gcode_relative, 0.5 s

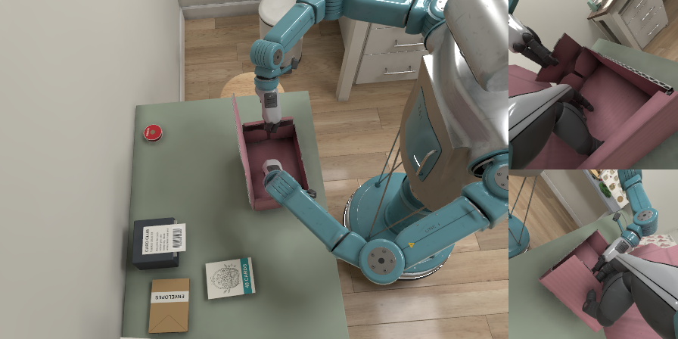R 554 -103 107, 15 -12 -98, -7 99 -14, 0, tips 17 35 105, 19 50 109, 7 45 63. L 563 47 17, 16 1 -99, -8 100 -1, 48, tips 13 -3 124, 14 -88 125, 6 -44 73. Base. Camera 603 563 1143, 0 -45 -89, -100 8 -4

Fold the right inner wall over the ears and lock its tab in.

T1 G91 G1 X-2.4 Y31.3 Z-7.9 A-6.6 B-0.8 C0.1 S0.5
T1 M100 (thumb) -0.3 -0.6 1.3
T2 G91 G1 X0.0 Y0.0 Z0.0 A0.0 B0.0 C0.0 S50.1
